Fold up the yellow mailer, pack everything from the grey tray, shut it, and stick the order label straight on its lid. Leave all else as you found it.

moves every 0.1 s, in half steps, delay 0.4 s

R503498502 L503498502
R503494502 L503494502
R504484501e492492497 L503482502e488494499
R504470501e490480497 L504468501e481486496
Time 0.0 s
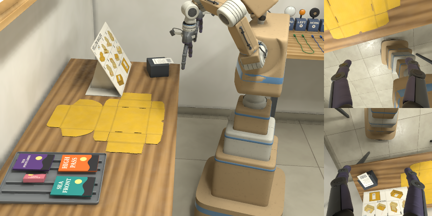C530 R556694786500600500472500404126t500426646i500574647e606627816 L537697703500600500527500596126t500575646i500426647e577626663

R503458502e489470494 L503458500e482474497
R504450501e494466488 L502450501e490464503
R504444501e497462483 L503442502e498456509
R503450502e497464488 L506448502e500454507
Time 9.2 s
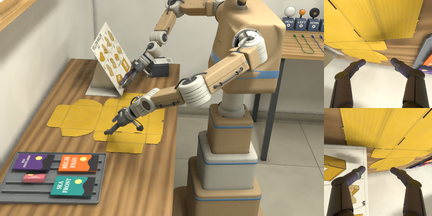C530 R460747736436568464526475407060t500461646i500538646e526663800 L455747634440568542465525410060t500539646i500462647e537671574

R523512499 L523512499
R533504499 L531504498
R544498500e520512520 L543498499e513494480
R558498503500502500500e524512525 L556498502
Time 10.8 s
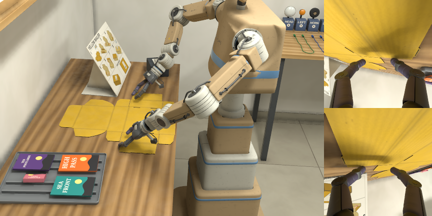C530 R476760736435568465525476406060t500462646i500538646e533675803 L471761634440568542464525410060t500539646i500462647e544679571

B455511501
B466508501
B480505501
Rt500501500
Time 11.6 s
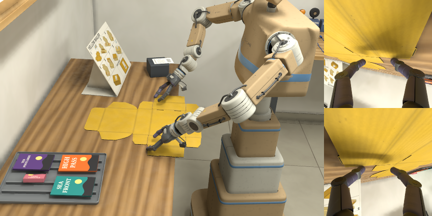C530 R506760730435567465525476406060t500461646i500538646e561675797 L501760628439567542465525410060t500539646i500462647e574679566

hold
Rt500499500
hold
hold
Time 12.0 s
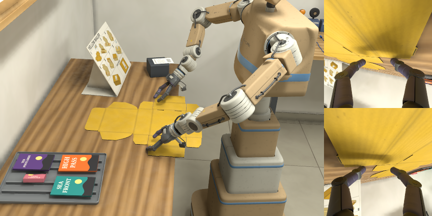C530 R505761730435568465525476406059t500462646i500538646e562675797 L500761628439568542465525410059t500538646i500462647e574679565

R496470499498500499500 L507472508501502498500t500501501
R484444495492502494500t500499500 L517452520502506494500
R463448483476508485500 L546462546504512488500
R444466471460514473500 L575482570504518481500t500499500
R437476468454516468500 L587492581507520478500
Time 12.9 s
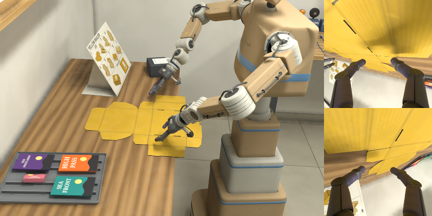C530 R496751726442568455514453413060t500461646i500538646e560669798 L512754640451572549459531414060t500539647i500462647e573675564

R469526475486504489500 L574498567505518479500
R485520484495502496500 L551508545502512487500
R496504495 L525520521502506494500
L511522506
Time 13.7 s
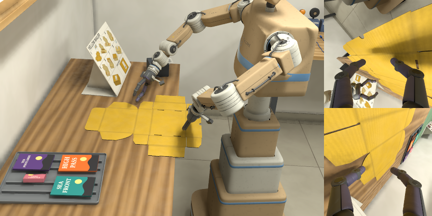C530 R479752715452561437488424436060t500461646i500538646e553676784 L541757666483577562452548427060t500538647i500462647e566677574

hold
hold
hold
R494504491 Lt500503500
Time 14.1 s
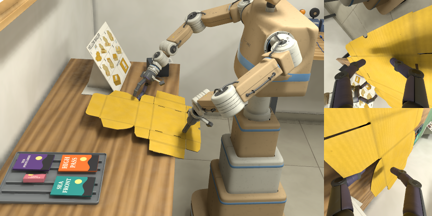C530 R479752715451561438488425436060t500461646i500538646e553676784 L541760666483577562451548427058t500537646i500462647e567680575

R486510482 L501498498
R481508479
R479502477 L501498498t500503500
R479498477 Lt500504500
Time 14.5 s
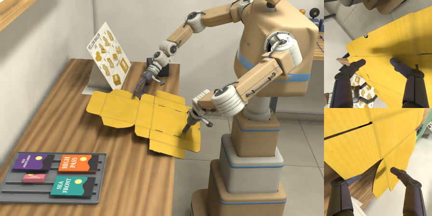C530 R479752715451561438488425436060t500461646i500538646e553676784 L541760666483577562451548427058t500537646i500462647e567680575

R480496480 L501496498
R490496487 L501482498
L496468499499498504500
L483472503494494518500
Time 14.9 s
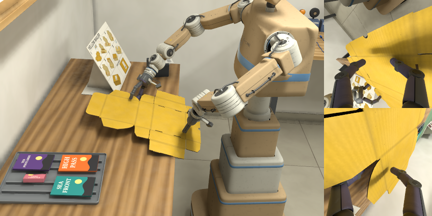C530 R473754710452561437488424436060t500461646i500538646e550679775 L541760666483577562451548427059t500537646i500462647e567680575

Rt500501500 L472482507489488532500t500499500e493502512
L464490511486486539500t500498500
L460494510485484544500
L460498507485484544500
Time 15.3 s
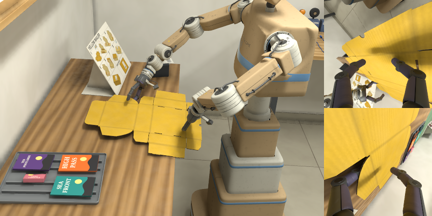C530 R471754708452561438488425436060t500461646i500538646e549679772 L540756666480577561451546426062t500541646i500462647e567678574

L460498507485484544500
L462502507486484542500
L466510505489484539500e493532560
L480524503494490525500
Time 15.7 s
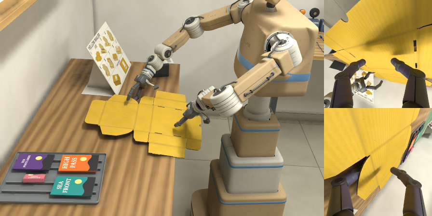C530 R472754708451561438488425436060t500461646i500538646e549679772 L531754668453573550449524417061t500539646i500462647e566681578

L493534500496496512500
L501540498
R502494497 L503538500
R505488484502494504500 L503526500
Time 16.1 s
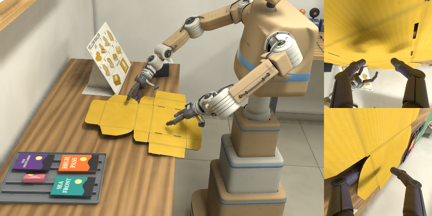C530 R472754708451561438488425436060t500461646i500538646e549679772 L523756669430561538454502411060t500539646i500462647e566689587

R506480472504490511500
R507478468507486515500t500503500 Lt500498501
R510482473508484516500
R512482477509482519500t500505500 Lt500497501i500498501
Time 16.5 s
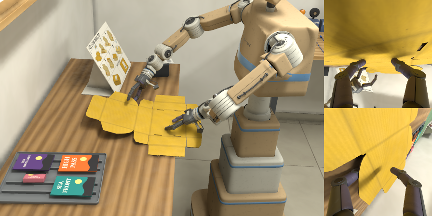C530 R472754708451561438488425435061t500460646i500538646e549679772 L522763670427558537455500411061t500540646i500463646e567693592

R514480478509478522500t500507500e493486500
R518478479511474526500
R523476479513470532500t500509500 Lt500496500i500497501
R526476485514468535500t500510500 Li500496501
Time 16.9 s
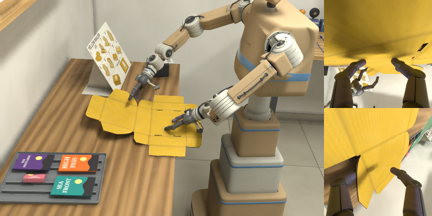C530 R473751703451559436506429430064t500457646i500538646e548677772 L521763670427558536456500410060t500540646i500463646e568694593

R527476490514468535500t500510500 Li500495501
R526476495513468537500t500510500 Lt500495500
R527476497513468537500t500510499 Li500494501
R528476499513468537500t500509499
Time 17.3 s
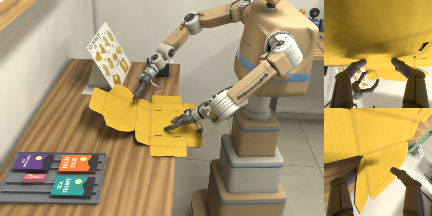C530 R476748701452556432531439428064t500458646i500538646e548675774 L521763669426558536456500410059t500540646i500464646e567694593

R530476500510468540500 Lt500495500i500494501
R540474503505468541500 Li500493501
R550470507499466539500t500504499 Lt500495500
R557472507496466539500t500503499
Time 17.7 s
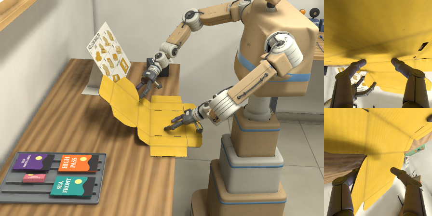C530 R481744701454550427561458433058t500463646i500538646e548672778 L521763669426557536456500410059t500540646i500464647e568694593

R562476506494466538500t500502500 Lt500494500i500493500
R570482507495466536500t500501500e525514531 Li500492500
R577486507498466536500t500501500e526512532
R585496506499470534500t500501500e529516531 Li500493501
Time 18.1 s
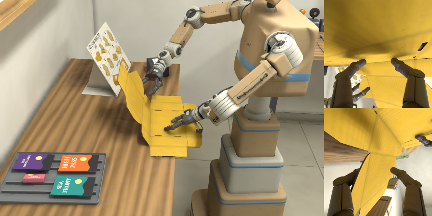C530 R490738702459540418584482449056t500465646i500538646e551671784 L521763669426557536456500410059t500539646i500464647e568694593

R589508504498476533500t500500499 Li500493501
R592524501495484531500
R586534499493492527500 Lt500496500
R574540497493494522500t500501500e538554503
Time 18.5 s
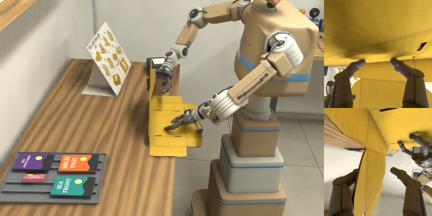C530 R508735704472527408596509473058t500464646i500538646e558674793 L521763669426558536456500410059t500538646i500462646e568694593

R558536498494496518500e532552497
R533522499496498509500 Li500493502
R511506498498500503500
hold
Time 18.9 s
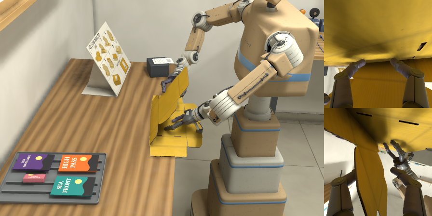C530 R525742703475518405594528481060t500462646i500538646e565682796 L521763669426558536456500410059t500538646i500462646e568694593

Lt500496499
R497496500501500498500
R477480501503500492500 Li500492501
R453462500505502484500
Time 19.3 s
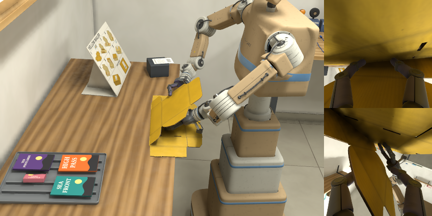C530 R529745703475515404593532481060t500461646i500538646e567686795 L521763669427557536456500410059t500538646i500463646e568694592

R426456500507506473500 Li500491501
R403456500509510467500t500501501
R397472498505520464500
R396486496503530460500t500500501 Lt500496500i500491501
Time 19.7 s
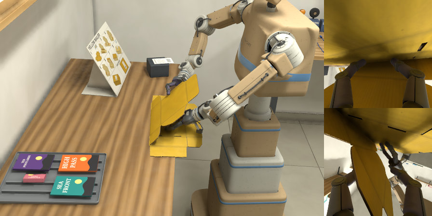C530 R526742704475517405594528481059t500462646i500538646e566684795 L521763669427557537455500411059t500539646i500463647e568694592

R412502497505534459500t500499500
R428510507507536463500
R453512547514528478500t500499499e492474504 Li500491501
R482508589523520492500 L510510500
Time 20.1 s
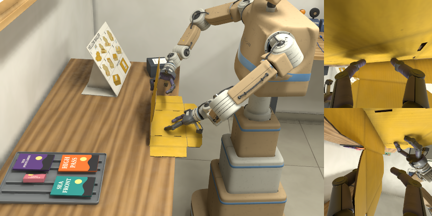C530 R505736703471528409595504471059t500463647i500538646e560676794 L521763669427557537455500411059t500538646i500463647e568694592

R511498600529520494500 L518488493498500496500i500491501
R539484581533524489500 L530466487500500493500t500497500i500491501
R572468548539530481500 L537454483513492480500t500501500i500498500
R593458509541532475500 L549464484523486465500t500503500i500505499e517484440
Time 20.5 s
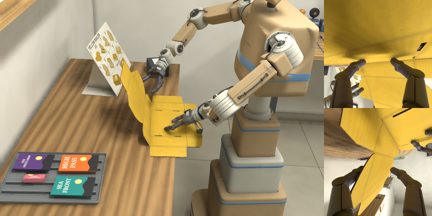C530 R491738711459542419586488450060t500462646i500538646e556674791 L521763669427558537455500411059t500538646i500462647e568694592

R584468467541532471500e455434464 L552474486532482457500i500507499e523488442
R554486433537530470500e404440394 L551484488532482454500t500502500i500506499
R518506409530526473500e392458343 L550490487533482452500
R495520392523522475500e407476319 L551492488531482451500t500501500
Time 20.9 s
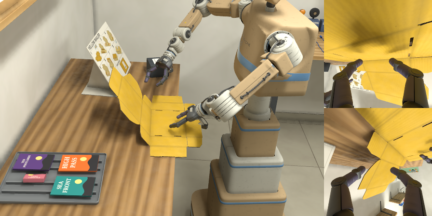C530 R501735726450564442573494432060t500461646i500538646e563661804 L527757667432564537459510409064t500536646i500455648e568691586

R488530384518520476500 L554490490531482451500
R492538392517518477500 L556490489531482451500
R500554423512512484500 L556492489531482451500
R500570456506506492500 L554492490531482451500
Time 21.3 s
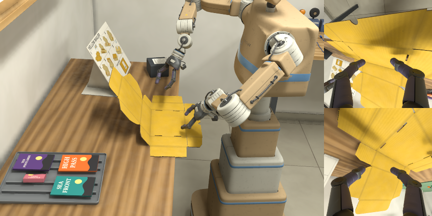C530 R509736709458586471555499416060t500461646i500538646e544649778 L540754664452574547484545412060t500538646i500461646e573688573

R500576483502502497500 L552496494533482452500
R504568498 L545508496529484457500
R503554502 L530538497519490471500
R503540502499500502500e506528489 L508564499510496487500
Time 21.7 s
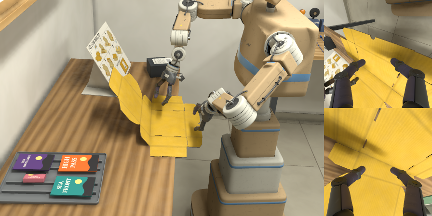C530 R508745693466592482547500411060t500461646i500538646e540652755 L550752662469576557511563423060t500538646i500462646e577686568

R503532502e504518491 L487558500
R502530501 L474542501
R502518504 L468520503500500500500
R502516504 L465506504
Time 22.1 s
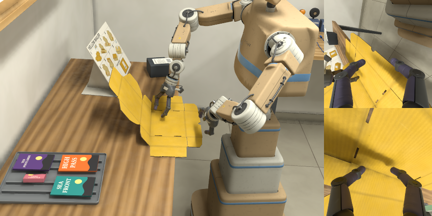C530 R507759692467593483546500411060t500461646i500538646e541663749 L558758661482571568536569437060t500538646i500462646e584687563

Ri500501502 L476498502
hold
Rt500501501
hold
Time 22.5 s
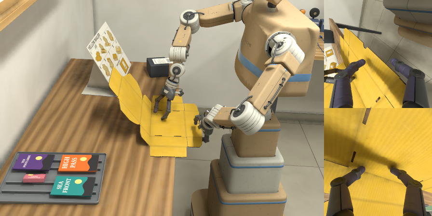C530 R507762691466592483546500411060t500461645i500537645e541665747 L552766662483570569536570438060t500538646i500462646e583691566

Ri500502503 L499492502
R504516505 L498474503499496502500
L498452503499492502500
Rt500501501 L498438506498498506500
L495432506496506509500e481466489
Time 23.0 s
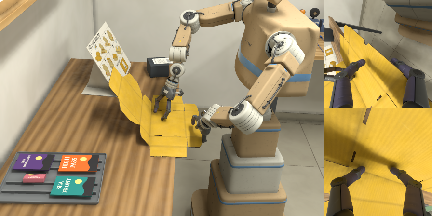C530 R507762691466592483546500411060t500461646i500537646e541665747 L550766662483571569536569438061t500539646i500462646e582691567

Ri500503502 L485436507495512514500t500497500e473462493
R505518506i500503502 L472438504493514517500
L459450505491514518500
L449460505491514518500t500496500
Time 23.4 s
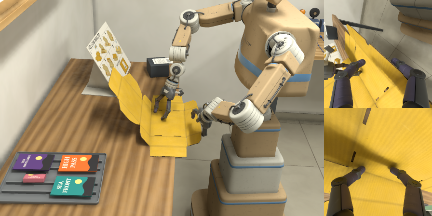C530 R507762691466592482546499411059t500461646i500537646e541665748 L550756662479571568536570438062t500541646i500462646e582688565

Ri500503502 L442478504491514518500t500495500
L436494505493514520500
L439508505493514520500t500494500
L455514504493512517500t500494500
